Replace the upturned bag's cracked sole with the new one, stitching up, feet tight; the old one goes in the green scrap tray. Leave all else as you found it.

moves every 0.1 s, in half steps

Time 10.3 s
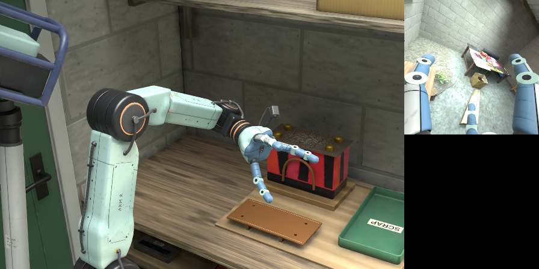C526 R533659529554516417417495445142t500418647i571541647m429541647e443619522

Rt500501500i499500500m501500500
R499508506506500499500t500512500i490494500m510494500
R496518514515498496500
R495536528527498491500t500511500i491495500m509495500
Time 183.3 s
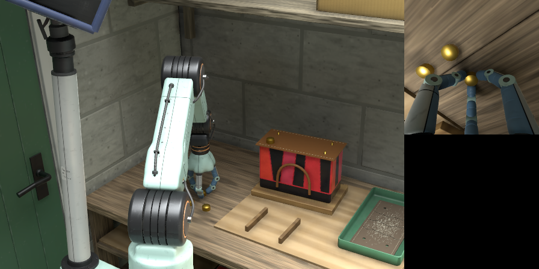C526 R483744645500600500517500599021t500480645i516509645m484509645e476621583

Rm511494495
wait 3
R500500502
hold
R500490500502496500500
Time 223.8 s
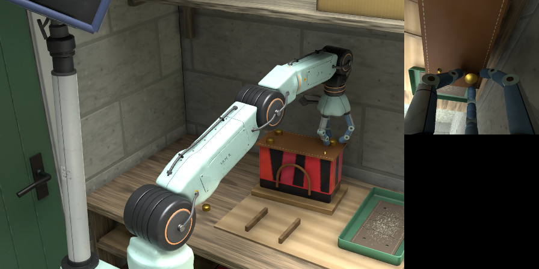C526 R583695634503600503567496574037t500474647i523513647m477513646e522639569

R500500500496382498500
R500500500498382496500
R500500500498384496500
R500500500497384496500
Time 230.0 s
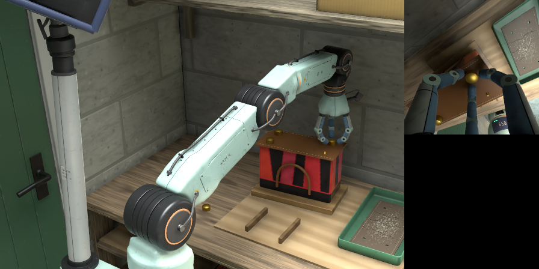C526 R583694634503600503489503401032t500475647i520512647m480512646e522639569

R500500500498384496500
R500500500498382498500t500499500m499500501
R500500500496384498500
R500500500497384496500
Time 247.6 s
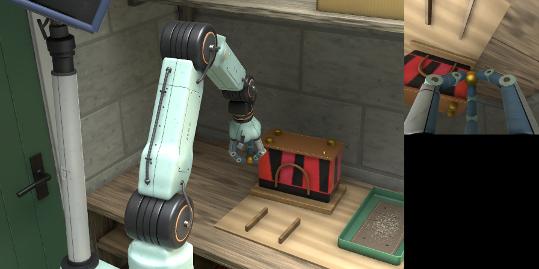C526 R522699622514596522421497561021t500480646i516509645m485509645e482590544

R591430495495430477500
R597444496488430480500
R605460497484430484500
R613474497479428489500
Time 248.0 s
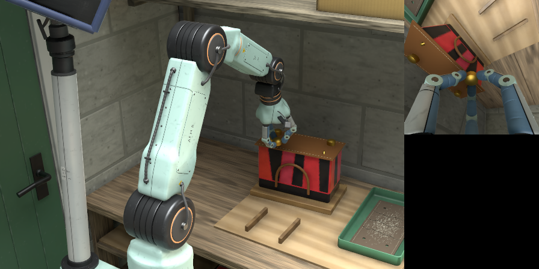C526 R543686621515596523402512513021t500480646i516510645m485509645e488591542

R617488496474428495500
R611500497474432501500
R601504498475440503500
R583502498482450502500
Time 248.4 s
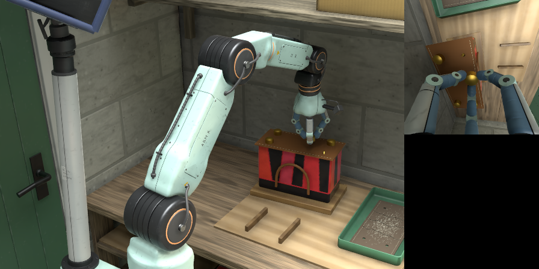C526 R564685620507599512406511467021t500480646i516510645m485509645e504604552

R559500497488464503500
R532500498492480501500
hold
hold
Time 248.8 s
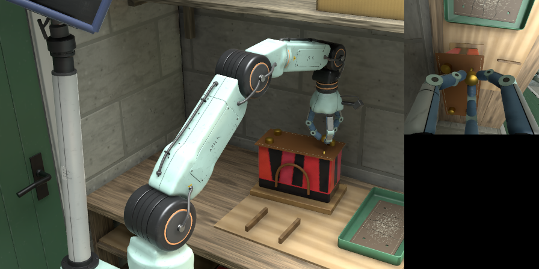C526 R575686619504600504416505445021t500480646i516510645m485509645e511612556

hold
Rt500510496i490493495
R502502502
R502516504498498502500
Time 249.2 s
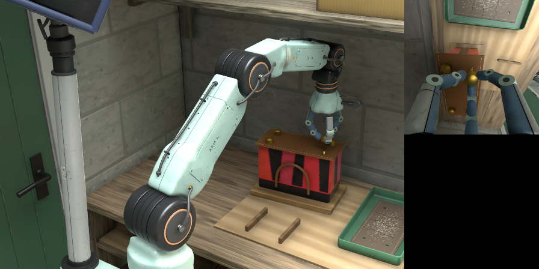C526 R575686619504600504416505446021t500481646i516510645m485509645e511612556

R499532506495496505500
R499540506495496505500
R500536504496498503500
R500528502
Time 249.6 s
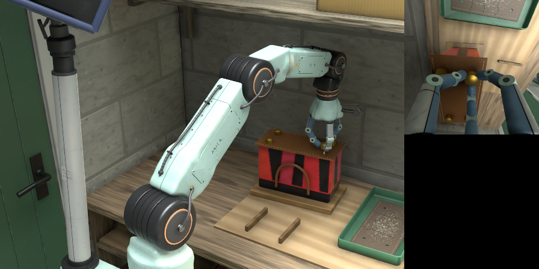C526 R575693620501600500417501444021t500481646i516510645m485509645e514617559

R500520500
R500512498
hold
R500502500i491492495m511493494
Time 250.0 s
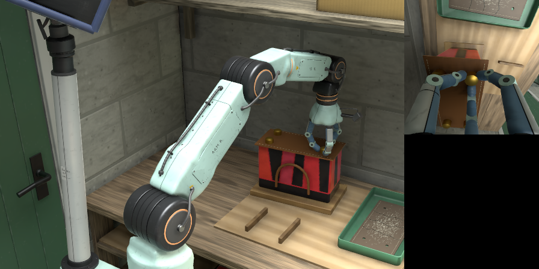C526 R575696620500600500417500444021t500481646i516510645m484509646e514617560

hold
hold
R502500500
R502502500
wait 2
R502502500500546502500
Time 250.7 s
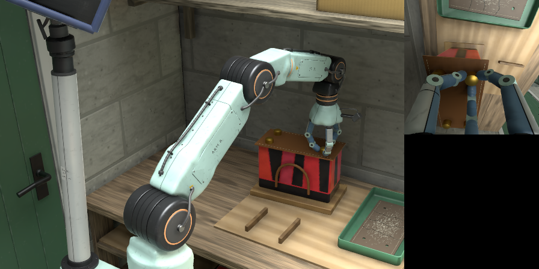C526 R575696620500600500415500447021t500481646i516509645m485509645e514617560

R502502500500594502500
R502502500500612500500
R500500500500612500500
R500500498498614500500
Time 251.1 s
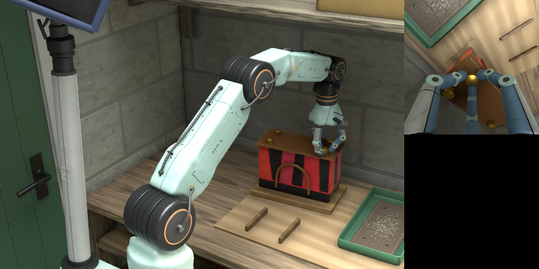C526 R575696621500600500403500525021t500481646i517509645m485510645e514617560

R500502498498614500500
R500502500500614500500
R500500498500612502500
R500500498500614502500
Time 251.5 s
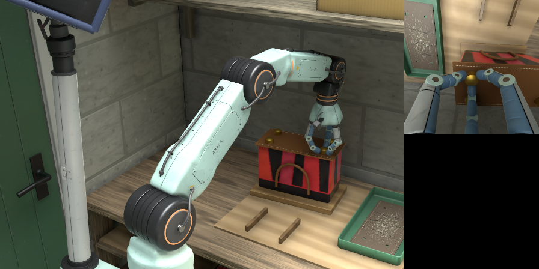C526 R575696621500600500455500589021t500481646i517509645m485510645e514618560

R500502500500614500500
R498500500500612500500
R498500500500614502500t500509496i489494495m509492495
R498502500500614502500
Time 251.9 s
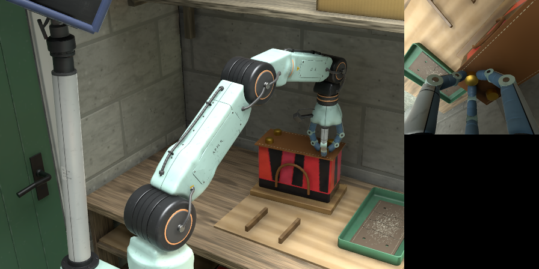C526 R575696620500600500538500593021t500481646i517509645m485510645e515618560

R498500500498614500500
R498500500498612500500
R498500500500614500500
R498500502500612500500
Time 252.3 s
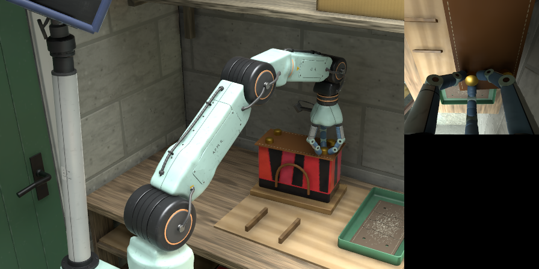C526 R575696620500600500594500534021t500481646i516509645m485509645e515618560

R500500502500614500500
R500500502500612500500
R500500502500614500500
R500500502500612500500
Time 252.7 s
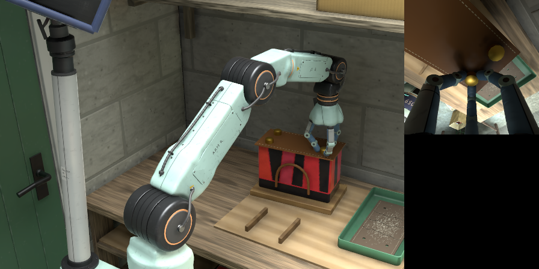C526 R575696620500600500592500462021t500481646i516509645m485509645e515618560

R500500502500614500500
R500500502500614500500
R500500502500614500500
R500500502500614500500
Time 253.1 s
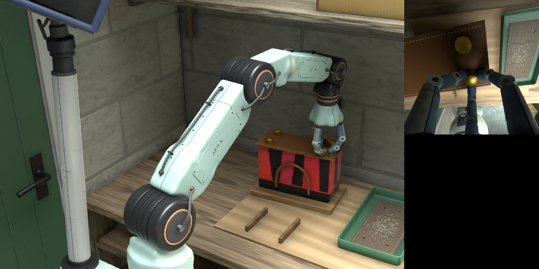C526 R575696620500600500522500403021t500481646i516510645m485509645e515618560

R500500502500614500500
R502500502500614500500
R502502502500604500500
R502502500500564500500
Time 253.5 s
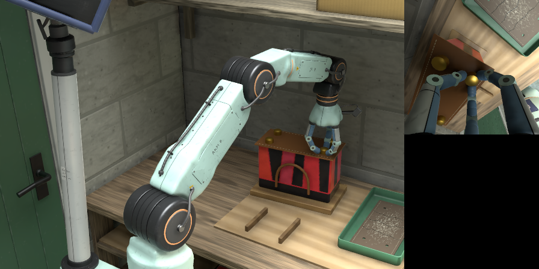C526 R575697620500600501447501415021t500481646i516510645m485509645e514617560

R502500500498524500500
hold
hold
R500496500500496500500t500506497i492495496m508493495
